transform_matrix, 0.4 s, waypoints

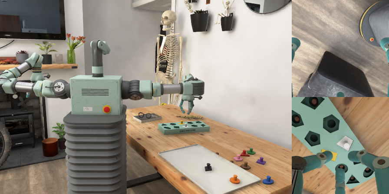R 344 -591 151, -1 -1 -100, -59 81 0, 32, tips 0 -24 146, 21 12 146, -21 12 147. L 283 460 283, -1 0 -100, 0 -100 0, 142, tips 0 82 147, 71 -41 147, -71 -41 147. Base. Camera -1310 -243 609, 98 -2 -21, -2 -100 2
right matrix: -0.805 -0.593 -0.006 0.344 -0.593 0.805 -0.007 -0.591 0.009 -0.002 -1.000 0.151; gripper: 0.032; thumb: 0.000 -0.024 0.146; index: 0.021 0.012 0.146; middle: -0.021 0.012 0.147
left matrix: 1.000 0.001 -0.008 0.283 0.001 -1.000 -0.003 0.460 -0.008 0.003 -1.000 0.283; gripper: 0.142; thumb: 0.000 0.082 0.147; index: 0.071 -0.041 0.147; middle: -0.071 -0.041 0.147
base: 0.000 0.000 0.000

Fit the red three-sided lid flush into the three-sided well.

right matrix: -0.801 -0.598 0.001 0.334 -0.598 0.801 -0.001 -0.597 0.000 -0.002 -1.000 0.151; middle: -0.021 0.011 0.146
left matrix: 1.000 0.000 -0.001 0.271 0.000 -1.000 0.001 0.455 -0.001 -0.001 -1.000 0.289
base: -0.072 -0.025 -0.107
